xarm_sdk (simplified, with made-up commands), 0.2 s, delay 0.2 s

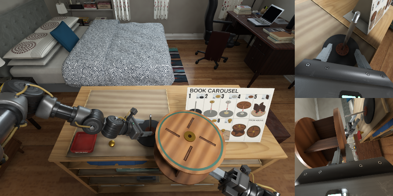R 331 -170 195, 45 89 1, 1 1 -100, 12. L 526 71 89, 47 -60 -65, -79 -62 0, 72. Camera 130 10 735, 68 9 -73, 13 -99 0
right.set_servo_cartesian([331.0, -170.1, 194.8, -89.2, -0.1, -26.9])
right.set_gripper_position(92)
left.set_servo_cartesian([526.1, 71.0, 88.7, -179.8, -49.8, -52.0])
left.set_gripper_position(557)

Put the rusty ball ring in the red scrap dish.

right.set_servo_cartesian([330.8, -169.6, 196.8, -87.9, -0.1, -27.0])
right.set_gripper_position(0)
left.set_servo_cartesian([535.5, 59.4, 67.8, -179.8, -49.8, -52.0])
